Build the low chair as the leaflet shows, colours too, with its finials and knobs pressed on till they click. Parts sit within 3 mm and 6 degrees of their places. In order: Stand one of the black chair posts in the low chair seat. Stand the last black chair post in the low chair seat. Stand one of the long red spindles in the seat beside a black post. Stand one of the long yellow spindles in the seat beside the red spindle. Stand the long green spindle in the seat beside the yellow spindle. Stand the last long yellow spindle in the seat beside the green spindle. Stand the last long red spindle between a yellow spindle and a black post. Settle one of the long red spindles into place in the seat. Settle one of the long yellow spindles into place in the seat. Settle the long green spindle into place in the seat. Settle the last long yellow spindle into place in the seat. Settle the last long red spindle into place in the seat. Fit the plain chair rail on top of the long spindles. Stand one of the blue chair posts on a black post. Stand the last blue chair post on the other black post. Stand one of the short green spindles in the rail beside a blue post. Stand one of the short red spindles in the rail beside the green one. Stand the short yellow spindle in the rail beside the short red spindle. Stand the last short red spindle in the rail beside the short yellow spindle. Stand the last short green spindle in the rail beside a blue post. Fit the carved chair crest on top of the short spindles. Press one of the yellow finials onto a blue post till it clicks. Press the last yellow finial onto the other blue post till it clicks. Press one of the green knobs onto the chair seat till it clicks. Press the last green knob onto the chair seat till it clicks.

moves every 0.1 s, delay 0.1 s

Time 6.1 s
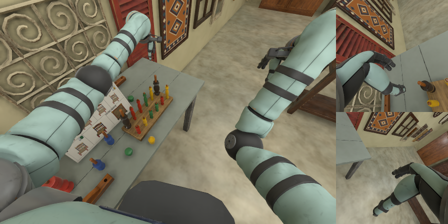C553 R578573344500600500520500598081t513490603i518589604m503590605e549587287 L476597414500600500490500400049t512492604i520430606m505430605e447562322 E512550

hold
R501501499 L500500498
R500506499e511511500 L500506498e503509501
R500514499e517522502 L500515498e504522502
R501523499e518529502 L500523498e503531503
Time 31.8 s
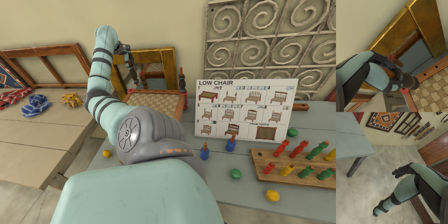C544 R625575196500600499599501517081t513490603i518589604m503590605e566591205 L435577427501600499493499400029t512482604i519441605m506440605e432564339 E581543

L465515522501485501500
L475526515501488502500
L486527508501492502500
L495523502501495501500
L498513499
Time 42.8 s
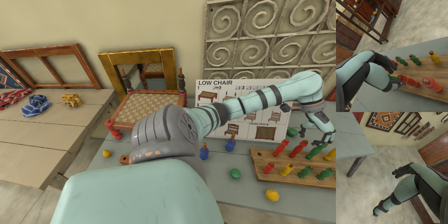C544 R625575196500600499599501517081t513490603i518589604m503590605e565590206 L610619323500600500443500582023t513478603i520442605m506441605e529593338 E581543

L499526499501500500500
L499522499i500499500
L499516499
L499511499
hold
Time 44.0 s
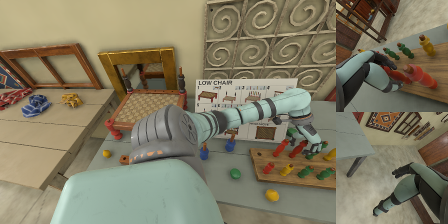C544 R625575196500600499599501517081t513490603i518589604m503590605e565590206 L610635323500600500443500582027t513481604i520441605m506441605e528599334 E581543

Lt500497500i500505500m500504500
Lt500497500i500505500m500504500
Lt500497500i500505500m500504500
Lt499497500i500505500m500504500
Lt500501500i500501499m500504500
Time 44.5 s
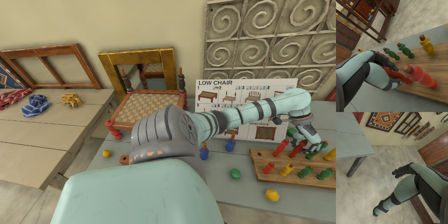C544 R625575196500600499599501517081t513490603i518589604m503590605e565590206 L610634323500600500443500582017t513477604i520448606m506447605e528599334 E581543

Lt499500500i500502499m499500500
Lt501493498i499504499m500501499
Lt501486496i499506498m500503498
L499496499m500504498
L499486499t501489497i499506498m500505498
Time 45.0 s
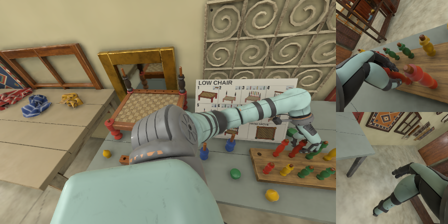C544 R625575196500600499599501517081t513490603i518589604m503590605e565590206 L610634323500600500443500582014t513476604i520450605m505448605e528599334 E581543

L499475499500498499500
L499463498500495500500t502489497e502491506
L499455499500492500500i499507498
L499449499500490500500t502487497m499506498
L498445500500488500500t502485495i498508497
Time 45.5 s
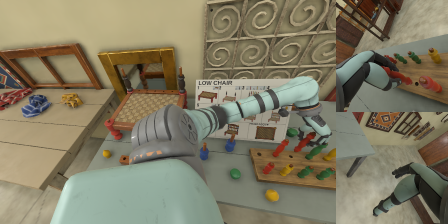C544 R625575196500600499599501517081t513490603i518589604m503590605e565590206 L610620323500600501437500578013t513475604i520450605m506449605e527595337 E581543

L494445504500486500500
L489446507499485500500t502485495i498509497m500507497e496477518
L483450512499485500500e490477519
L477454518500485500500e483476522
L470460523500484500500e475476523
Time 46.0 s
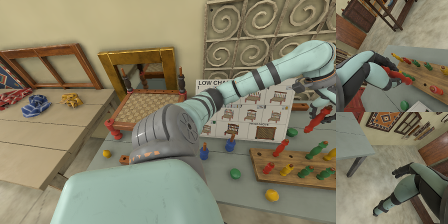C544 R625576196499600499599501517081t513490603i518589604m503590605e564590206 L606591326500600500419500559012t513474604i520450605m505449605e524582348 E581543

L466467526499483500500e468478522
L463473529499482501500e462480520
L461479531500482501500e460482516
L460483532500482500500e457485512
L460485533500481500500e456487509
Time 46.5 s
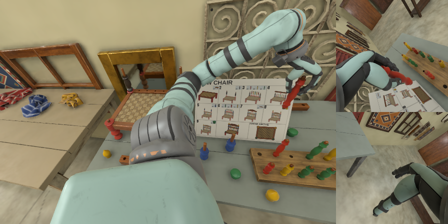C544 R625575196500600499599501517081t513490603i518589604m503590605e565590206 L587574341500600500404500529012t513474604i521450605m506449605e505570359 E581543

L460488532500481501500e460492505
L460489532500481501500e464496502
L461489532500481501500e467498500
L461489532500481501500e471501498
L461489532500481501500
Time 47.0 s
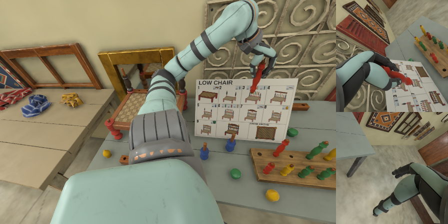C544 R625575196499600499599501517081t513490603i518589604m503590605e565590206 L566568359501600500400501493012t513474604i521450605m506449605e483567361 E581543

L461490532500481501500
L460489532501481501500
L460489531501481501500
L461490532500481501500e483500496
L461490532500481501500
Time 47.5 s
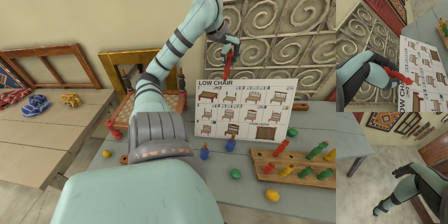C544 R625575196500600499599501517081t513490603i518589604m503590605e565591206 L545562376501600500409501459012t513474604i521450605m506449605e469567359 E581543

L460490532500481501500
L458489533500481501500
L458489533501480501500
L458490534501480501500e491498497
L457491534500481501500e495500498
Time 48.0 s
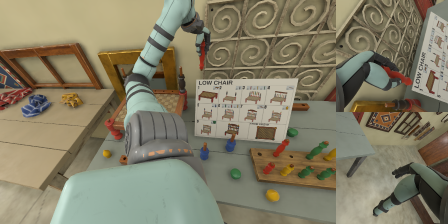C544 R625575196500600499599501517081t513490603i518589604m503590605e565590206 L524557394501600500429500429012t513474604i521450605m506449605e460565357 E581543

L456494535500481501500
L456500535500481501500
L456506534500482501500
L459517531501483501500
L464528527501483501500
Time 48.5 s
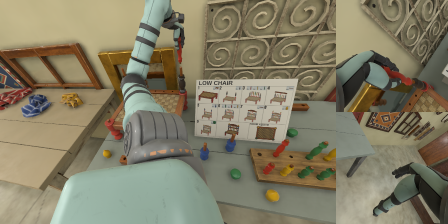C544 R625576196500600499599501517081t513490603i518589604m503590605e565591205 L501556413501600499458500409012t513474604i521450605m506449605e458565356 E581543

L472540521500483501500e502530492
L481549514500484501500e502535489
L490553506500486501500e500536486
L495553501500487500500
L497549499500489500500t503485496i498510497m499508497
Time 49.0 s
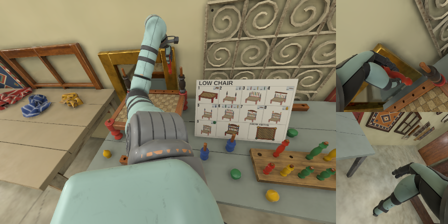C544 R625576196500600499599501517081t513490603i518589604m503590605e565591205 L489578423500600499486500401012t513474604i521450605m506449605e458581351 E581543

L498543499500491500500
L499534499500494500500
L499525499500496500500
L499513498
hold
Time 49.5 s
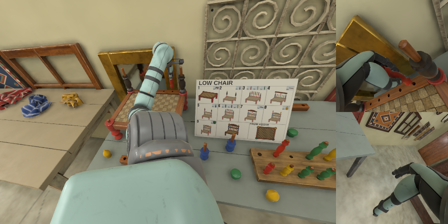C544 R625575196500600499599501517081t513490603i518589604m503590605e565591205 L489600423501600500502500400012t514475604i521451606m505450605e458593344 E581543

hold
hold
L498500500501500499500
L498503500
L498504499
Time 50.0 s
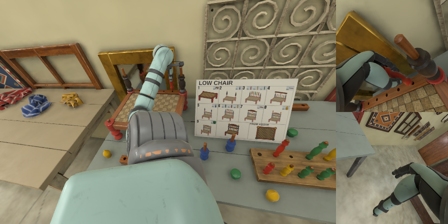C544 R625576196500600499599501517081t513490603i518589604m503590605e565591205 L488602423501600500502500400012t514475605i521451606m505450605e457594343 E581543

L499505499500500499500
L499505499
L499504499
L499504499
L499506500
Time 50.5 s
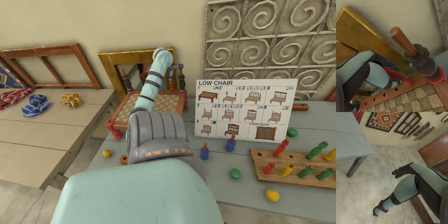C544 R625576196500600499599501517081t513490603i518589604m503590605e565591206 L488605424502600501502500400012t514475604i521451606m505450605e457595342 E581543

hold
hold
Lt501484495m500505498
hold
Lt500488496i498507497m500504498
L499501499t500496499i499502499m500501499
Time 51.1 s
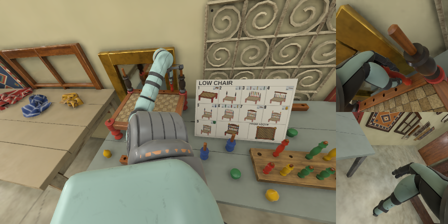C544 R625576196500600499599501517081t513490603i518589604m503590605e565591206 L488605424502600501502501400012t514475604i521451606m505450604e457596342 E581543

L499499499t500501500i500499500m500499500
L500498499t500501500i500499500
Lt500502500i500498500m500498500
Lt500502500i500497500m500497500
L499496498t500505500i500493500m500494500
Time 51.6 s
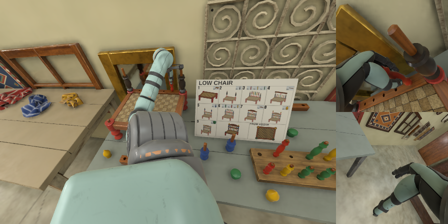C544 R625575196500600499599501517081t513490603i518589604m503590605e565591205 L488605424502600500502500400016t514478605i521449606m505449604e457595342 E581543

L499486499t500507500i500490500m500492501
L499474499t500504500m500493501
L499463498i499495500
L500455498500501500500t499500500
L504449496500505500500
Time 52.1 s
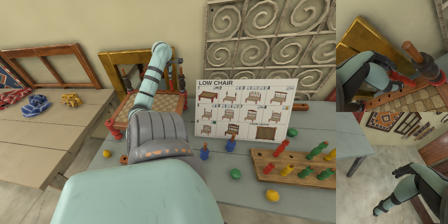C544 R625575196500600499599501517081t513490603i518589604m503590605e565591205 L488596423502600500502500400031t513483605i521439606m505440605e457591345 E581543

L510448491500509500500
L521457483500511500500
L532469475501513500500t500499500
L539484470501514500500
L542497468500515500500e506501502
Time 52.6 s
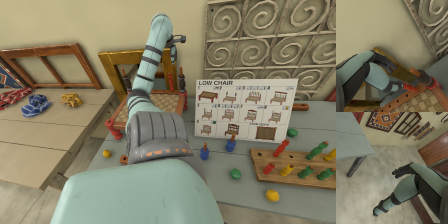C544 R625575196500600499599501517081t513490603i518589604m503590605e565591205 L498573417502600501485501401031t513483605i520439606m505439605e459579352 E581543

L543506468499516500500e508506501
L543510468499517500500e509508500
L543512467499518499500e511509500
L543512467499519499500e514510500
L543513467499519499500e518510501
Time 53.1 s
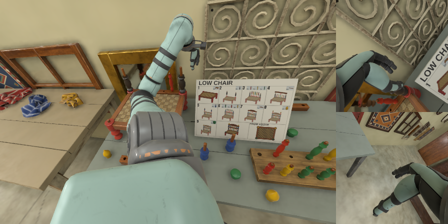C544 R625575196500600499599500517081t513490603i518589604m503590605e565591206 L521576400501600501456501410031t513482605i520439606m505439605e462581353 E581543

L543512468500519499500e519510501
L542512468500519499500e520510501
L541512468500519499500e523510500
L541512469499520499500e525510500
L540511469499520499500e527510499
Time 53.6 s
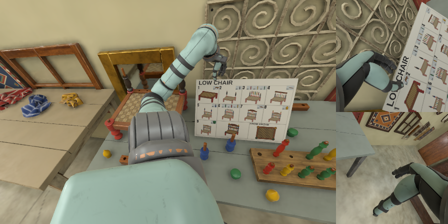C544 R625575196500600499599501517081t513490603i518589604m503590605e565590206 L545583384501600501427501431031t513482605i520439606m505439605e472586353 E581543

L540511469500519499500e529510498
L540511470500519499500e531510497
L540511470500520499500e533510496
L540511469500520500500e534510494
L541511469500519499500e536509492
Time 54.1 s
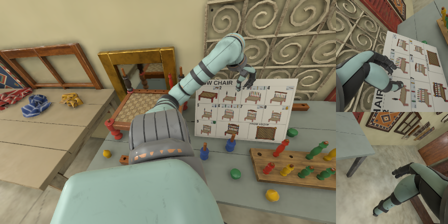C544 R625575196500600499599501517081t513490603i518589604m503590605e565590206 L567590368500600500407500462031t513482605i520439606m505439605e487590353 E581543

L541511469499519499500e537510490
L542511468499519499500e539509488
L543511467500519499500e540508485
L543512467500519499500e541506482
L544512466500519499500e541505480
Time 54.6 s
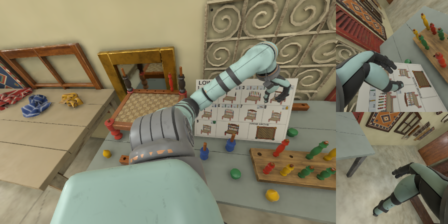C544 R625575196500600499599500517081t513490603i518589604m503590605e565590206 L590597352499600500400499497031t513482605i520439606m505439605e507594348 E581543

L544512466500519499500e542503478
L543512466500518499500e541500476
L543511466500517499500e540497475
L544511466501516499500e540493473
L544512466501515499500
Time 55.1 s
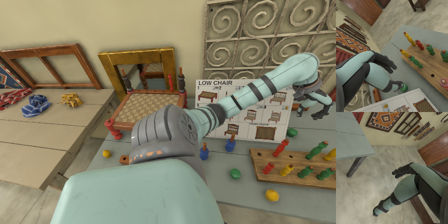C544 R625575196500600499599500517081t513490603i518589604m503590605e565590206 L613604335499600500405499531031t513482605i520439606m505439605e529594337 E581543

L543511466500514499500
L539512468500513499500
L533513473501511499500
L523516481501508499500
L513517487501505498500
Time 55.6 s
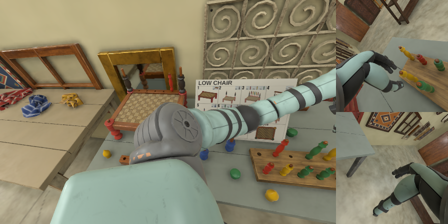C544 R625576196500600499599501517081t513490603i518589604m503590605e564591206 L635612320498600500416499554031t513482605i520439606m505439605e548586323 E581543

L505510493500503498500
L500502497500501499500
hold
hold
L500510500
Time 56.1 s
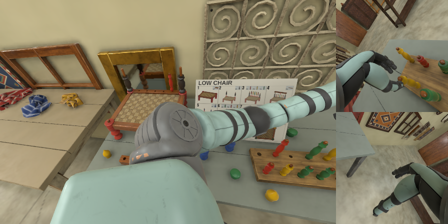C544 R625575196500600499599500517081t513490603i518589604m503590605e564590206 L639617317500600500418500558031t513482605i520439606m505439605e551584320 E581543

L500522502
L500529501
L499531499
L498525499
L498516499501499499500
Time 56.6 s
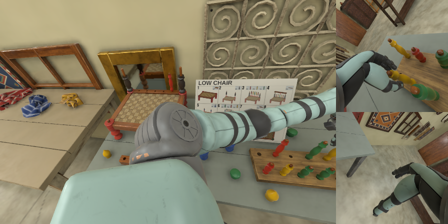C544 R625576196500600499599501517081t513490603i518589604m503590605e564590206 L640630318500600500419500558031t513482605i520439606m505439605e551586318 E581543

L498507499
hold
hold
hold
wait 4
L497498498t500495500i500506500m500505500
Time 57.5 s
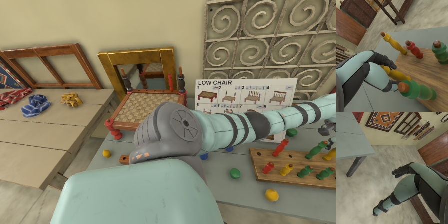C544 R625576196500600499599501517081t513490603i518589604m503590605e564590206 L640635318500600501418500557031t513482605i520439606m505439605e551587317 E581543

hold
Lt500495500i500506500m500505500
Lt500495500i500506500m500505500
Lt500496500i500506500m500505500
Lt500496500i500506500m500505500
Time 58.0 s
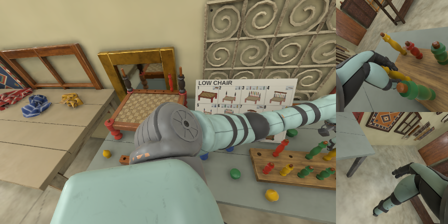C544 R625576196500600499599501517081t513490603i518589604m503590605e564590206 L639635318500600501418500557018t513476605i520446606m505446605e550588317 E581543

Lt500500499i500505500
Lt500493498i500503499m500502499
Lt501486496i499505498m500504498
L498496499t502481494i499507496m500506496
L498486498t502483495
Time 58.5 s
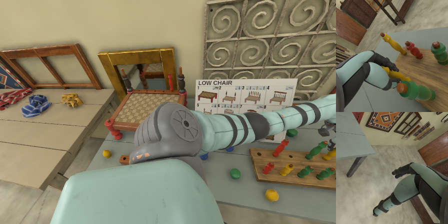C544 R625576196500600499599501517081t513490603i518589604m503590605e564590206 L639635318500600501418500557013t512474604i520449606m505448605e550588317 E581543

L498474498500499500500i498509497m500508497
L498463499500496500500
L498455500500493500500
L498449500500491500500m499509496
L497446500500490500500
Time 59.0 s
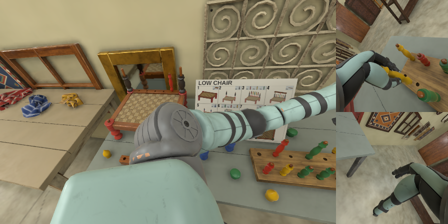C544 R625576196500600499599501517081t513490603i518589604m503590605e564590206 L639617318500600501414500551012t513474604i520450605m505448605e549587320 E581543

L494445502500489500500
L489447505500488500500
L481451510500488501500
L475455516499487501500
L468461520499486500500e489497518
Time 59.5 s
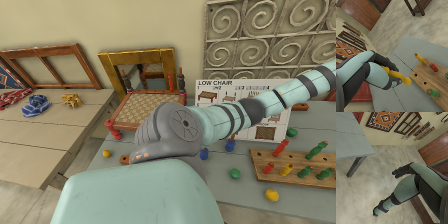C544 R625576196499600499599501517081t513490603i518589604m503590605e564590206 L633589321500600501405500531012t513474604i520450605m504448605e549581326 E581543

L463467523500486500500
L460474526500486500500
L457480528500485501500
L456485529500485501500
L455487528499485501500
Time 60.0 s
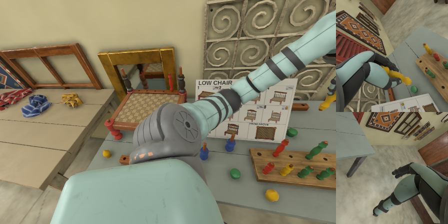C544 R625575196500600499599501517081t513490603i518589604m503590605e564590206 L612575335501600501400501503012t513474604i520450605m504448605e537581340 E581543

L455489528499484501500e464495526
L455490529500484501500e463494523
L455490529500484501500e460491522
L458491527500484501500e461489519
L473494516500490501500e476493511
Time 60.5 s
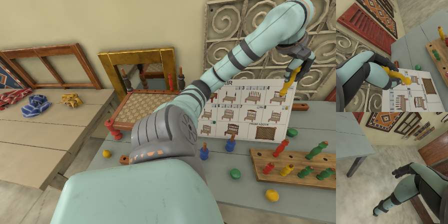C544 R625576196500600499599501517081t513490603i518589604m503590605e565591206 L588570351500600501404501473012t513474604i520450605m504448605e516578354 E581543

L490497505
hold
hold
hold
hold
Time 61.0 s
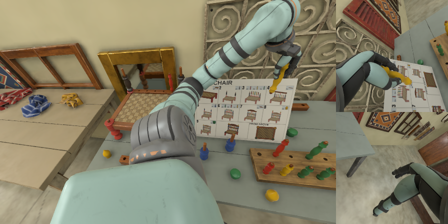C544 R625576196499600499599501517081t513490603i518589604m503590605e565590206 L584569354499600501405500468012t513474604i520450605m504448605e509576357 E581543

L498498500
hold
hold
hold
L480495511500493500500
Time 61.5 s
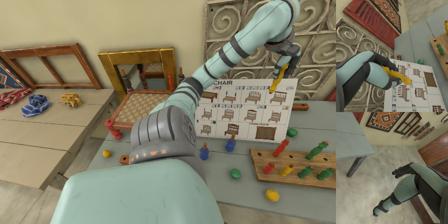C544 R625575196500600499599501517081t513490603i518589604m503590605e565590206 L584569354499600501405500468012t513474604i520450605m504448605e509576357 E581543

L461491524500485500500
L453489529500483500500e461492509
L453489529500483500500e464494505
L455490529500482500500e463492504
L456490528500482501500e466493502
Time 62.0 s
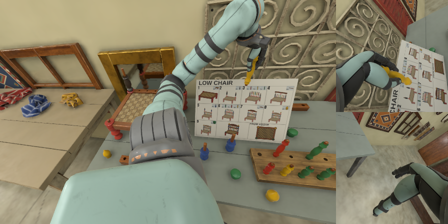C544 R625575196500600499599500517081t513490603i518589604m503590605e565591206 L563565368500600500418500443012t513474604i520450605m504448605e493573360 E581543

L456490528500482501500
L454489529500482501500e464489499
L454490529500482501500e465489498
L454490529501482501500e466489496
L454490529501483501500e470491495
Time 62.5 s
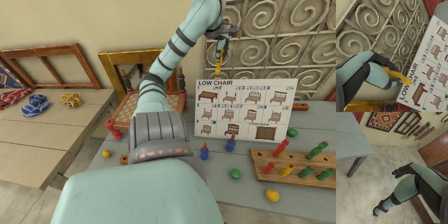C544 R625575196500600499599501517081t513490603i518589604m503590605e565590206 L539561384500600500441500419012t513474604i520450605m504448605e473568360 E581543

L454489528501483501500e471490494
L455490528500483501500e473487494
L455489529500483501500e477488494
L454490529501483501500e484494495
L454491529501484500500e482491494
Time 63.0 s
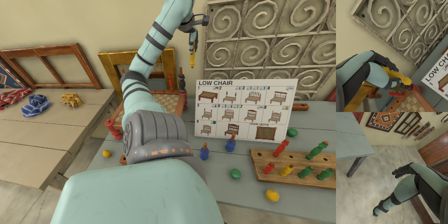C544 R625576196500600499599501517081t513490603i518589604m503590605e565591205 L514556400500600500469499405012t513474604i520450605m504448605e458563357 E581543

L454492529500484500500e486493495
L453494529501484501500e494501497
L453501529501485501500e498507498
L455509528500485501500i498509497m501508497e502512499
L459519526500485501500e503518498
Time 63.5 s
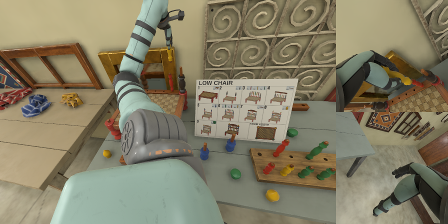C544 R625575196500600499599501517081t513490603i518589604m503590605e565591206 L490555416500600499497499400012t513474604i520450605m504448605e453561354 E581543

L464530523501486500500e499522495
L472540516501487500500e496526492
L481547509501488501500
L490550504501488501500
L496551501500489500500
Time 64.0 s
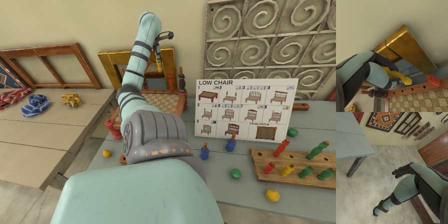C544 R625575196500600499599501517081t513490603i518589604m503590605e566590206 L475575426499600500522500402012t513474604i520450606m506448605e452573351 E581543

L498548499500491500500
L499542499500492500500
L500533499500495500500
L499524498500497500500
L499512498
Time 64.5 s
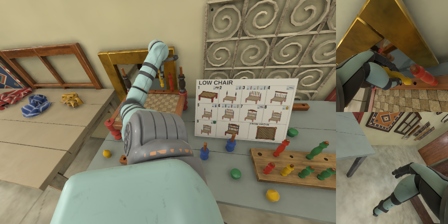C544 R625575196500600499599501517081t513490603i518589604m503590605e565590206 L475599426499600499536500407012t513474604i520450606m506448605e451585345 E581543

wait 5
L500498499
hold
hold
hold
L500500499501500499500
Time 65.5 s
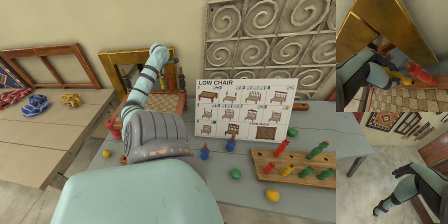C544 R625575196500600499599501517081t513490603i518589604m503590605e565590206 L475601426499600499537500407012t513474604i520450606m506448605e451587344 E581543

L500503499502500499500
L499505499
L499505498t503484495
L499505499
L499504499
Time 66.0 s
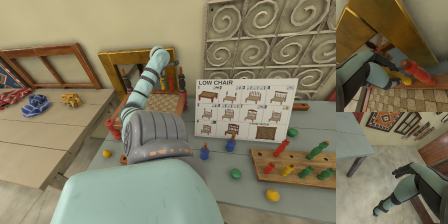C544 R625575196500600499599501517081t513490603i518589604m503590605e565590206 L475604426500600501537501407012t513474604i520450606m506448605e451589343 E581543

L499503499
L499505500
L499505500
L499504500500500500500
hold
